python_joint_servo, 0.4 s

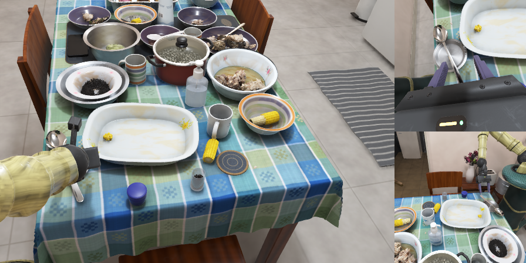R joints 52 64 54 137 -27 10 100, 382 106 857, -2 70 -72, 100 6 3, 61. Torso joints 669. Camera 488 -512 1549, 22 68 -70, 97 -23 8
arm.servo_j([0.903, 1.109, 0.950, 2.384, -0.468, 0.174, 1.738])
arm.gripper.move(0.061)
torso.move(0.669)

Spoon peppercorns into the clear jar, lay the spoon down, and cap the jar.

arm.servo_j([0.966, 1.050, 0.945, 2.380, -0.348, 0.027, 1.830])
arm.gripper.move(0.077)
